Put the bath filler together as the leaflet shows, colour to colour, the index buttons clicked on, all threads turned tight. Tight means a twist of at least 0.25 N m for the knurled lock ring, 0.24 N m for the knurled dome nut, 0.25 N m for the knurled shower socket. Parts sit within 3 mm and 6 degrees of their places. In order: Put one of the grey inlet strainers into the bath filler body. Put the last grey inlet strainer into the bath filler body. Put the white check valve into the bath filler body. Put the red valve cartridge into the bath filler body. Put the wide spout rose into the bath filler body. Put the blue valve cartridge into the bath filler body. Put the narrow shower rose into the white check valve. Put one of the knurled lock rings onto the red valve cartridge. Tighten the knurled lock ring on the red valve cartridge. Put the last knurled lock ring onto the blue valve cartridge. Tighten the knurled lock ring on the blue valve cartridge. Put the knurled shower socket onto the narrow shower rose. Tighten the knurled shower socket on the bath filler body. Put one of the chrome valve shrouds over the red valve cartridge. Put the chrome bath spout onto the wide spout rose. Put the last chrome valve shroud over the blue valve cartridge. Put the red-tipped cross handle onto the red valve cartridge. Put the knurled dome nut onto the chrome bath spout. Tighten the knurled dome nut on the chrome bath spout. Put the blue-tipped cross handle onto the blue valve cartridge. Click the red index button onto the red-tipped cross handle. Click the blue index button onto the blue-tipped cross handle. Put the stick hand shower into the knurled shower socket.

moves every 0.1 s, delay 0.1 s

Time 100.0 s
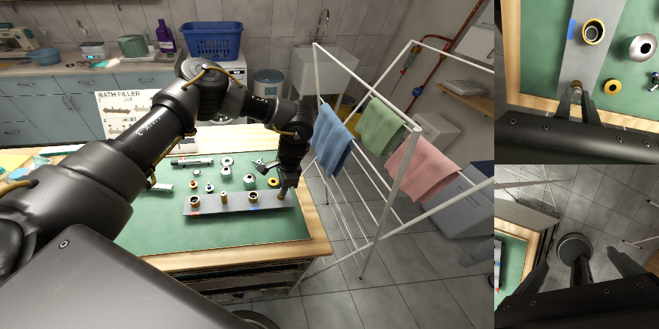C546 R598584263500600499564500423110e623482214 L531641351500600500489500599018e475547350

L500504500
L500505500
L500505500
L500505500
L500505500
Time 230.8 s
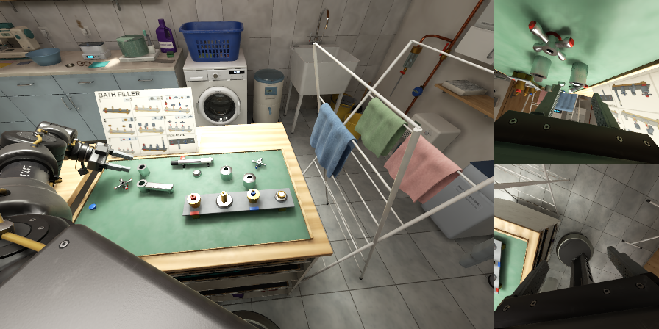C546 R598584263500600499564500423110e624482214 L381642388579558518478500598058e379574328

L504500501497498512500
L505501501497498514500
L505501500496499516500
L505500500495499517500
L505500500495499517500
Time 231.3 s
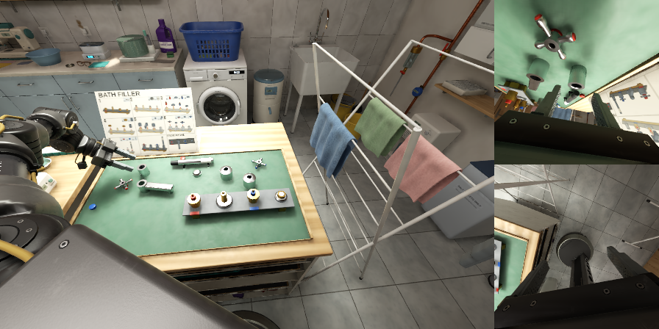C546 R598584263500600499564500423110e624482214 L383642388563576516475500597058e374565326

L504500501495499517500
L503501501495498517500
L504501501495498517500
L504501501495498518500
L504502501495498517500
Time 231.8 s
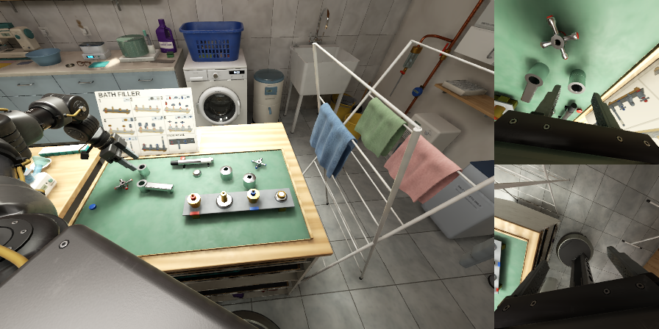C546 R598584263500600499564500423110e624482214 L385643389536593510472500596058e371560323

L504502501495498516500
L504502501495498516500
L504501501496499515500
L504501501496499512500
L503501500497499509500
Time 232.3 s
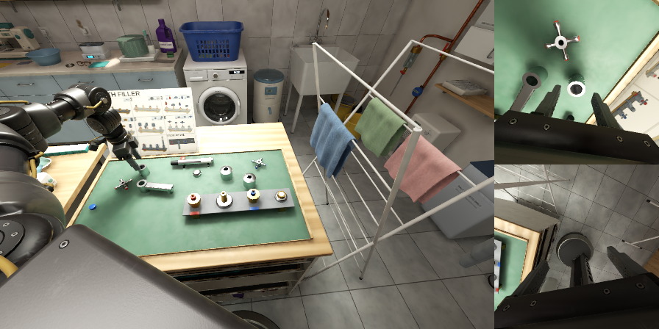C546 R598584263500600499564500423110e624482214 L387643389508600503469500595058e376560328

L502501500498499506500e508496509
L501500499499500503500
hold
hold
L500500500
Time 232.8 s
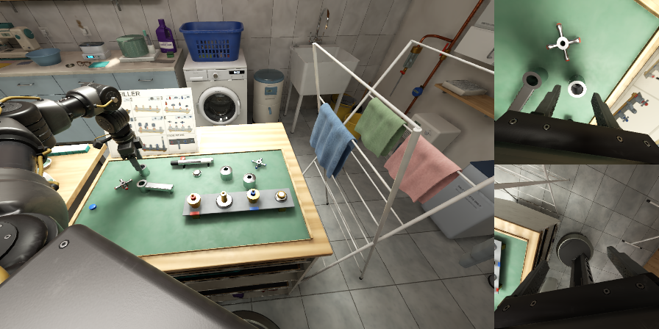C546 R598584263500600499564500423110e624482214 L388644389500600500469500595058e379559332

hold
hold
L500506500
L500513500e503501504
L500518500
L500518501
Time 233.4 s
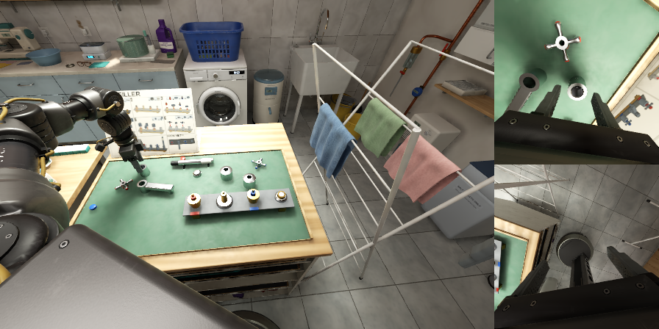C546 R598585263500600499564500423110e624483214 L388648389500600500469500595058e380560332

L500517500
L500513500
L500509500
L500506500
hold
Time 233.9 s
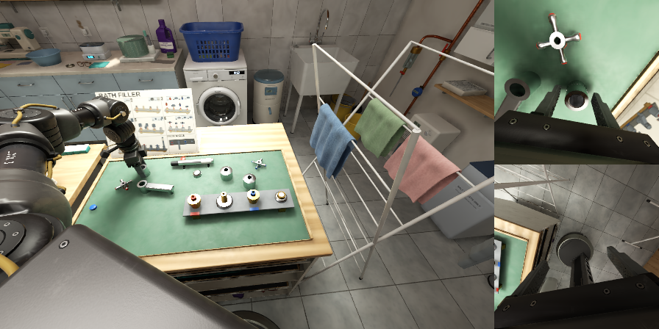C546 R598585263500600499564500423110e624483215 L388655390500600500468500595058e382563333

hold
L500499500500500500460
L500499500500500500460
L500500500500500500460
L500500500500500500460
L500500500500500500460
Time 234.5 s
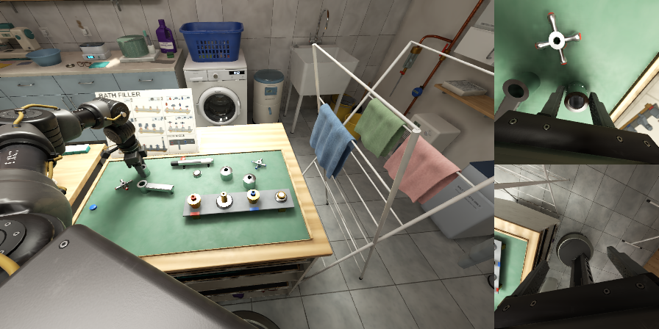C546 R598585263500600499564500423110e624483215 L388656390500600500469500595040e382564334

hold
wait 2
L502490499
L505480498
L513478497500499500500
L522482494500498500500
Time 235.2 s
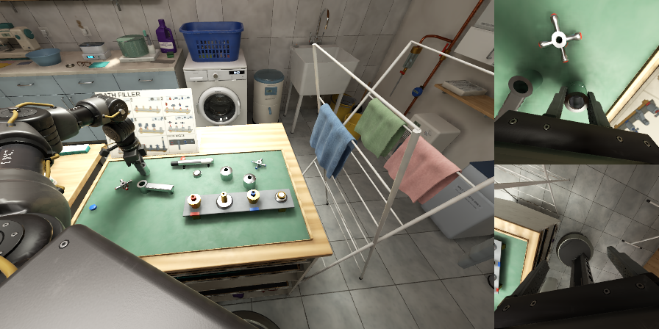C546 R598585263500600499564500423110e624483214 L389652389500600501468500595037e381562332

L533485491500496500500e498489500
L542486489499495500500e503485504
L548487488499494500500e508483508
Re500500501 L551487487500493500500e511483510
Re500501501 L553487486500493499500e514482512
